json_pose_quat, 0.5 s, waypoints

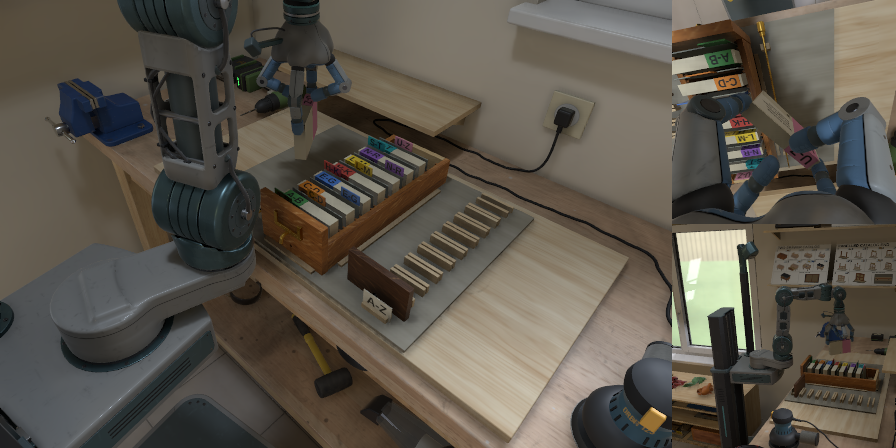R 520 -2 209, 1 0 -100, 90 44 2, 119, tips 0 -68 158, 21 0 124, 0 70 160, -21 0 124. Base. Camera -105 -494 604, 63 42 -65, 57 -82 2
{"arm": {"position": [0.520, -0.002, 0.209], "rotation": [0.005, 0.527, 0.850, 0.006], "gripper": 0.119, "thumb": [0.000, -0.068, 0.158], "index": [0.021, 0.000, 0.124], "middle": [0.000, 0.070, 0.160], "ring": [-0.021, 0.000, 0.124]}, "base": [0.000, 0.000, 0.000]}

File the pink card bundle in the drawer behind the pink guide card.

{"arm": {"position": [0.579, -0.070, 0.219], "rotation": [0.058, 0.331, 0.942, 0.009], "gripper": 0.105, "thumb": [0.000, -0.054, 0.158], "index": [0.021, 0.000, 0.125], "middle": [0.000, 0.049, 0.161], "ring": [-0.021, 0.000, 0.125]}, "base": [0.000, 0.000, 0.001]}
